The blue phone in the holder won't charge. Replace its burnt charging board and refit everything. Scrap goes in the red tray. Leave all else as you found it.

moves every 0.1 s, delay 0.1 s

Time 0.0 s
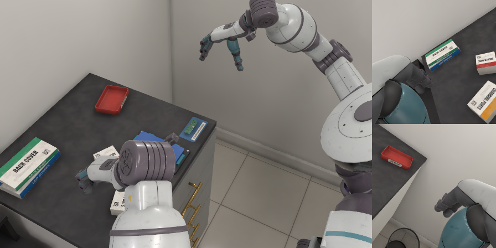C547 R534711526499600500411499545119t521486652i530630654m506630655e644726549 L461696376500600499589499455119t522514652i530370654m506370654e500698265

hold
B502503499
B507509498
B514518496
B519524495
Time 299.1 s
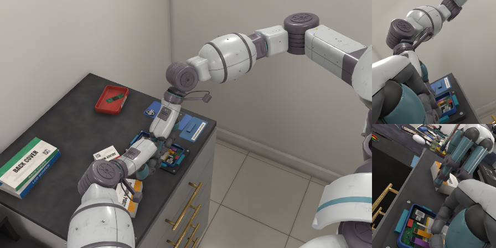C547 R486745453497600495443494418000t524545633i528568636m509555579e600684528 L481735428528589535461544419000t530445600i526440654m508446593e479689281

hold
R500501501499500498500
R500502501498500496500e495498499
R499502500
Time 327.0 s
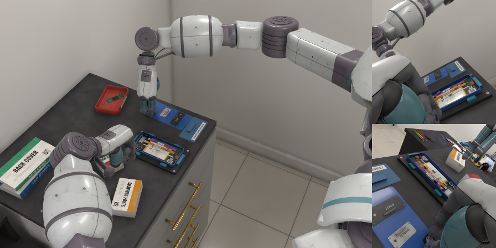C547 R472745499500600500487500401001t521542653i524573655m508554593e580682520 L461731433521596520457528414000t530445600i526440654m508446593e472680296

Rt500504500
R500502501500499500500i501495500
R500502501t500504500i501495500
Ri501495500
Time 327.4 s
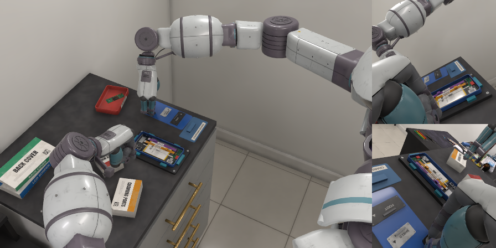C547 R472745499500600500488500401000t521546653i524570655m508554593e580682520 L461731432521596520457528414000t530445600i526440654m508446593e472680296

Rt500504500
Rt500501500i500497499
Rt501504499i501494498m500500497
Rm500499496
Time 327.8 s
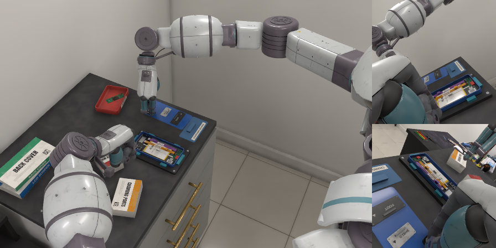C547 R472745499500600500488500401000t521547654i525568656m508554593e580682520 L461731433521596520457528414000t530445600i526440654m508446593e472680296

hold
Rm500500496
hold
Rm500500496
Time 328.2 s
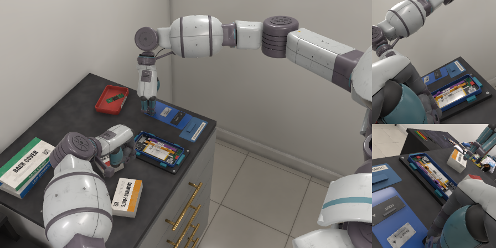C547 R472745499500600500488500401000t521547653i525567656m508554587e580682520 L461731433521596520457528414000t530445600i526440654m508446593e472680296

hold
Rm500501497
R500499501
R500497501
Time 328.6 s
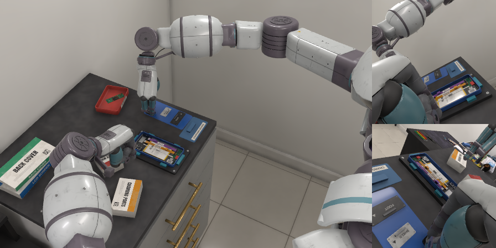C547 R472745499500600500488500401000t521547653i525567656m508554584e580682520 L461731433521596520457528414000t530445600i526440654m508446593e472680296

R499494500
R500493500
hold
R500499500
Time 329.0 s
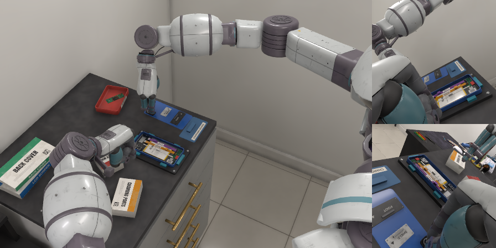C547 R472743500500600500488500401000t521547654i525567655m508555583e580681520 L461731433521596520457528414000t530445600i526440654m508446593e472680296

hold
hold
R501489498500501500500 L509501495
R503479495e505489505 L518502490
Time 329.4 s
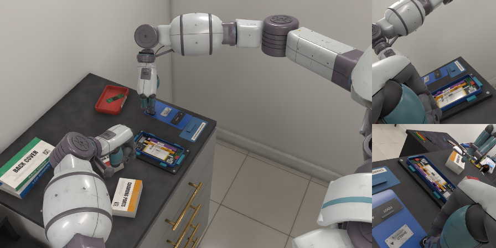C547 R472741499500600500488500401000t521547654i525567655m508555583e581680520 L462731432521596520457528414000t530445600i526440654m508446593e472680295

R507481485500504500500e511490508 L525502487
R512491475500507500500 L527502485
R515498469499508500500 L524502487
R515499469499508500500 L517501491
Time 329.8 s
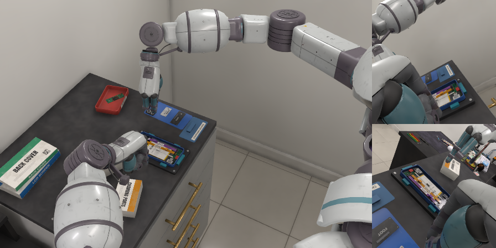C547 R476736490500600501479500402000t521547654i525567655m508555583e588678524 L473732426521596520457527414000t530445600i526440654m508446593e475680286

R515500469499508500500 L509501496
R515501468499508500500e518499508
R515500468499508500500 Le499497501
R515500467499508500500
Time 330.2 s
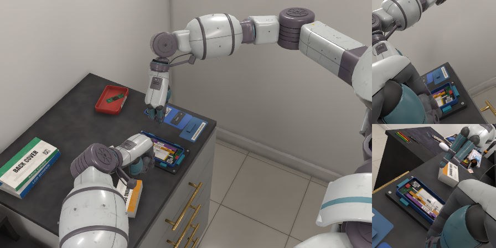C547 R483736476500600501467501406000t521547654i525567655m508555583e595678528 L476732425521596520457528414000t530445600i526440654m508446593e475680285

R515499468499508500500
R515501468499508500500
R515500468499509500500
R515500468499508500500
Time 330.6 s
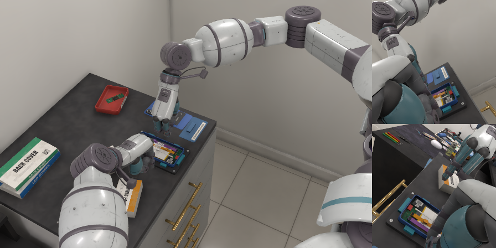C547 R488736463500600500457500410000t521547654i525567655m508555583e599678529 L476732425521596520457528414000t530445600i526440654m508446593e475680285

R514501471500507501500e507497503
R512502475500506501500e505497502
R507505484499504500500e503501501
R503509494
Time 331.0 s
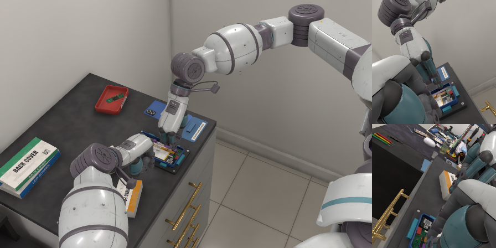C547 R494736451500600501448500415000t521547654i525567655m508555583e602677530 L476732425521596520457528414000t530445600i526440654m508446593e475680285

R501507499
hold
R500500500
hold
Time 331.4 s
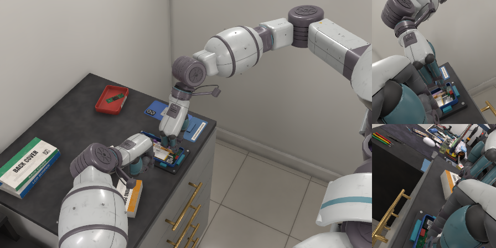C547 R494739451500600500447500415000t521547654i525567655m508555583e603678530 L475732425521596520457528414000t530445600i526440654m508446593e475680285

hold
R499503500
R499506499
R500506499
